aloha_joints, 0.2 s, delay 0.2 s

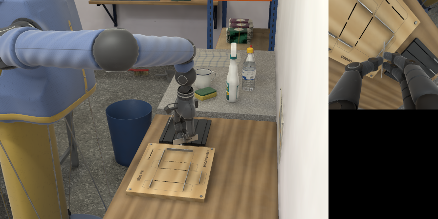R joints 102 24 -110 116 -67 7 48, 630 2 78, -5 8 -100, -68 72 9, 0, tips 0 -10 175, 15 8 177, -15 7 177. Torso joints 712. Base. Camera 1135 -1424 936, -34 83 -44, 93 36 -4
[1.789, 0.412, -1.921, 2.019, -1.174, 0.115, 0.832, 0.00, 0.000, -0.010, 0.175, 0.015, 0.008, 0.177, -0.015, 0.007, 0.177, 0.712, 0.000, 0.000, 0.000]

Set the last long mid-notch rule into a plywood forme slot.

[1.787, 0.632, -1.941, 2.115, -1.189, 0.048, 1.177, 0.00, 0.000, 0.013, 0.163, 0.015, -0.011, 0.167, -0.015, -0.011, 0.168, 0.712, 0.000, 0.000, 0.000]
